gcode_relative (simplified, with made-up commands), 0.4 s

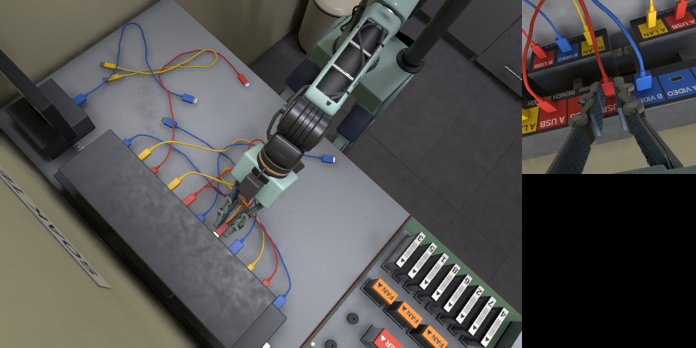R 719 132 997, 57 0 -82, 0 100 0, 15. Base. Camera 851 229 1786, -31 -15 -94, -69 71 12

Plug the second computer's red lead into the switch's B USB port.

G91 G1 X15.6 Y-0.2 Z-0.5 A-0.1 B-1.5 C-0.1 S0.0
